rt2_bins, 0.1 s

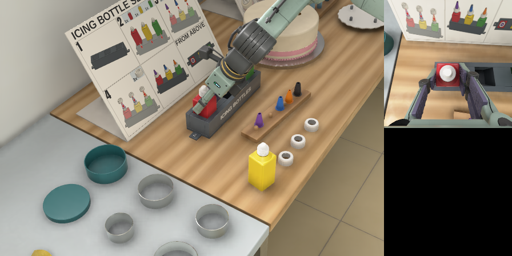R 736 284 82, 53 0 -85, -1 -100 -1, 43. Base. Camera 176 1087 869, 45 -60 -66, -82 -56 -5

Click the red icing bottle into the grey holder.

0 128 128 127 128 128 128 126 128 128 128
